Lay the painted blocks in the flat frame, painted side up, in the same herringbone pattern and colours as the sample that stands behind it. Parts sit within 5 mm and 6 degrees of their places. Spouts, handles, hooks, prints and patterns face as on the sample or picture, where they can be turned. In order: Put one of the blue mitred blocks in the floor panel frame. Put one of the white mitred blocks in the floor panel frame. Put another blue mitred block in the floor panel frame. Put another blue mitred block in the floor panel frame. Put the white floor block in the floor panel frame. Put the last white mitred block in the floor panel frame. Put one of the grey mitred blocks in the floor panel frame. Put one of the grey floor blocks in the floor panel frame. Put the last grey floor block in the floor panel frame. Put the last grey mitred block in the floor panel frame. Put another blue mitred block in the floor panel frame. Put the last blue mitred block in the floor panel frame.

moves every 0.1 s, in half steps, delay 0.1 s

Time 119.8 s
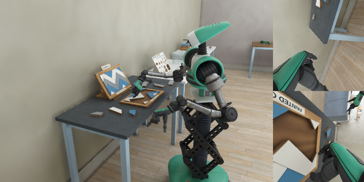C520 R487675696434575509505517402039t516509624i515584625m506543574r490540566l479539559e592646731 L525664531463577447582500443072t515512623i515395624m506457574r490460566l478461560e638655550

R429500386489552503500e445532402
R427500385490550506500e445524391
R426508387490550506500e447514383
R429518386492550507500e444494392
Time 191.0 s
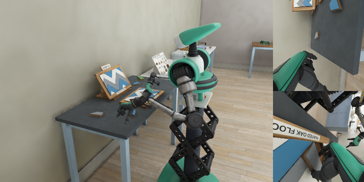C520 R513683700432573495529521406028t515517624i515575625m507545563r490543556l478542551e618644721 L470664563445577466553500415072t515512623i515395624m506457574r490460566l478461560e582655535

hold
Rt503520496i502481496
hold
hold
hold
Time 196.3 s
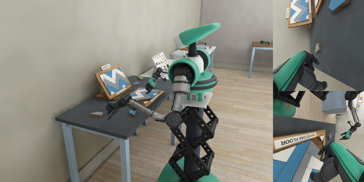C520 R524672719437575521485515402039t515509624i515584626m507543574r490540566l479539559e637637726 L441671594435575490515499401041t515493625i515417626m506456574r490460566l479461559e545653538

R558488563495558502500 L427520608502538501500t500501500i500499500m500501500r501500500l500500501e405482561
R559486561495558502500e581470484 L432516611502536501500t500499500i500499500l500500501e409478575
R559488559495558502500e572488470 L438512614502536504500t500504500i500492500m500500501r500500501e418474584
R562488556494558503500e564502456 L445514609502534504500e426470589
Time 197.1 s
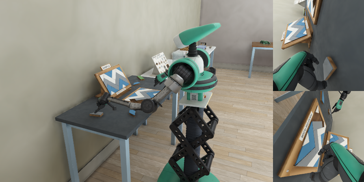C520 R551667745467576556418506444039t515509624i515584626m507543574r490540566l479539559e664633712 L419678634435574518472499404038t515489625i515417625m506457575r490460566l479461560e517643567

R575490547497558505500 L501502507502502501500
R570492542498556503500
R563492536498550503500
R545494526499536502500
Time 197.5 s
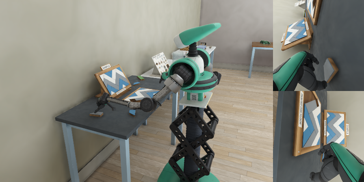C520 R569664756492577564401500487039t515509624i515584626m507543574r490540566l479539559e670642694 L418679636435574520470500405038t515490625i515417625m506457575r490460566l479461560e516642569

R529498514500522500500
R513500505
R503502502
hold
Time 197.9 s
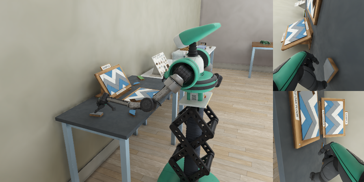C520 R573664758498577564400500496039t515509624i515584626m507543574r490540566l479539559e670643690 L418679636435574520470500405038t515490625i515417625m506457575r490460566l479461560e516642569

hold
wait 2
L498520503
L497538505t500497500i500503500
L498536503t500491500i500508500
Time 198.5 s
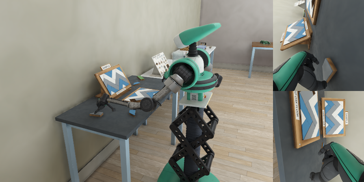C520 R573664758498577564400501496039t515509624i515584626m507543574r490540566l479539559e670643690 L418683636435574520470500405037t515489625i515417625m506457575r490460566l479461560e516642571

L499524502t500488500i500512500
Lt500498500i500502500
L502502501t501494499i501506499m500500498r500500498l500500498
Lt501486497i501513497m500500497r500500497l501500497
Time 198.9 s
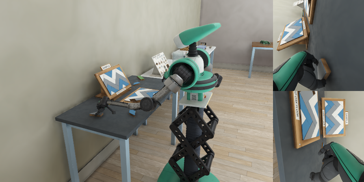C520 R573664758498577564400501496039t515509624i515584626m507543574r490540566l479539559e670643691 L418686637435573520470500405029t515484625i515423625m506457574r490460566l479461560e516642572

Lt501482496i501517496m500500497r500500497
Lm500500497r500500497l501499497
Lt501480496i502519497m500500497r500500497
Lm500500497r500500497l500500498
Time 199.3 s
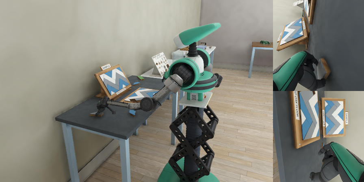C520 R573664758498577564400501496039t515509624i515584626m507543574r490540566l479539559e670643690 L418686637435574520470500405027t515482624i514424625m506456570r490460562l479460556e516642572

Lm500500497r500500497l500500498
L500498500
L500488500m500500497r500499497l500499498
L500474500
L504460500500498500500m500500497l500499498
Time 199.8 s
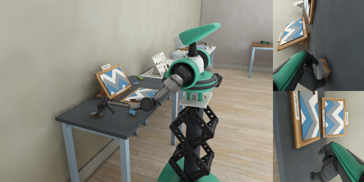C520 R573664758498577564400501496039t515509624i515584626m507543574r490540566l479539559e670643690 L418685637435574520470500405027t515482624i515424625m506456566r491460558l479460553e516642571

L510450503500492500500m500499498r499499499
L522450510497478501500
L532456516496466500500
L545472521496454500500m500499499r500499499l500499499
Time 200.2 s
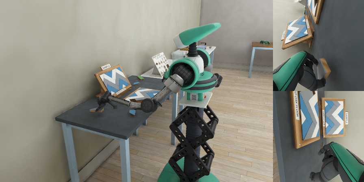C520 R573664758498577564400501496039t515509624i515584626m507543574r490540566l479539559e670643690 L420676637434574514478499402028t515482624i515424625m506456564r490459557l478459552e518644568

L552490525496446500500e549542519
L551498527497442501500
L550498526496440500500
L551500524497440498500e528516548
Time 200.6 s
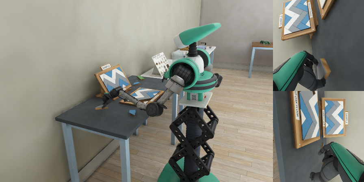C520 R573664758498577564400501496039t515509624i515584626m507543574r490540566l479539559e670643690 L431672641434574486516496401028t515482624i515424625m506455563r490458556l478458551e527652571

L551500524497440498500e504500534
L551500524495442497500e486488533
L549502523495442497500e476478539
L547500522496440495500e470470545
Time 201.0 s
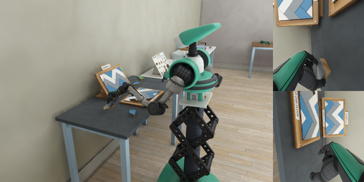C520 R573664758498577564400501496039t515509624i515584626m507543574r490540566l479539559e670643690 L444672646450574454561492421028t515482624i515424625m506455563r490458556l478458551e528652582

L547500522498440496500e471464555
L545500521498440496500e487468568
L544500520498442496500
L545504518498446495500
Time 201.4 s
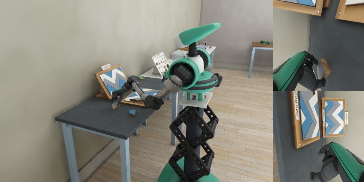C520 R573664758498577564400501496039t515509624i515584626m507543574r490540566l479539559e669643690 L455672649477573436589490456028t515482624i515424625m506455563r490458556l478458551e525645596

L539508516498452495500e499466559
L528510511498466496500e490468538
L515510506499480497500e493480521
L506508501501490498500e495490509
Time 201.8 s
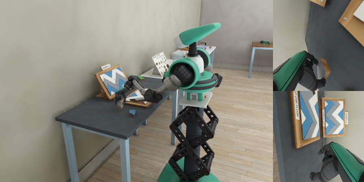C520 R573664758498577564400501496039t515509624i515584626m507543574r490540566l479539559e670643690 L463674652499573431598487485028t515482624i515424625m506455563r490458556l478458551e524640605

Le494494499
hold
hold
hold
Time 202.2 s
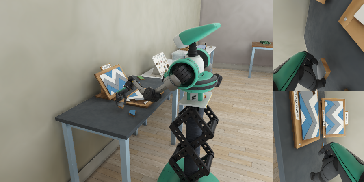C520 R573664758498577564400501496039t515509624i515584626m507543574r490540566l479539559e670643690 L464674652502573432598486488028t515482624i515424625m506455563r490458556l478458551e524639605

B500498501
B500494503
Lt500481496r500499500 B500487507
B501481512
B501474515
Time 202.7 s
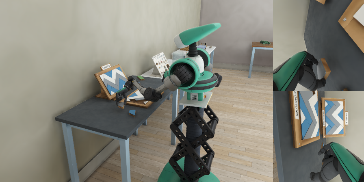C520 R573664759497576564400501495039t515509624i515584626m507543574r490540566l479539559e670643694 L464675653502573432598486489028t515482624i515424625m506455563r490458556l478458551e525639607

B501468518
B501463522
R502500501 B502459525
B502455527
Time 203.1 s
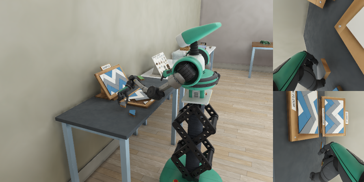C520 R571664772493577564401501489039t515509624i515584626m507543574r490540566l479539559e672643715 L469675658507573432599486495028t514482624i515424625m506455563r490457556l478458551e534639617

B502451529
B502448531
B503446532
B503444533
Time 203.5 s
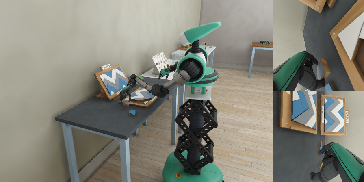C520 R566664788487577563402501480039t515509624i515584626m507543574r490540566l479539559e672643742 L475675666513573433599486504028t514482624i515424625m506455563r490457556l478458551e543639632

B503444533
B503445533
B503446532
B502447531
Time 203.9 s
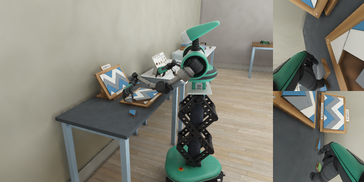C520 R560664804482577561404500471039t515509624i515584626m507543574r490540566l479539559e669643763 L480674675519573434598486513028t514482624i515424625m506455563r490457556l478458551e550639644

B502450530
B502454528
B502458525
B501462522
